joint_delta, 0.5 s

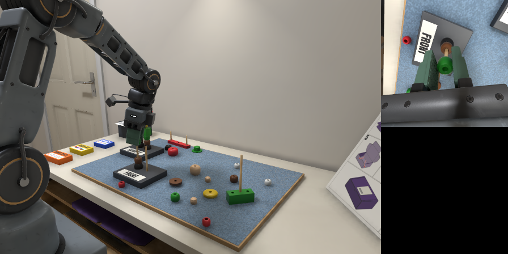R joints -11 16 110 15 60 62, 445 119 129, -12 20 -97, 86 51 0, 23. Torso joints 424. Base. Camera -64 -521 382, 75 61 -26, 63 -78 -2

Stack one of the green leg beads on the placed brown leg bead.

R500538523511440481496 B500500500
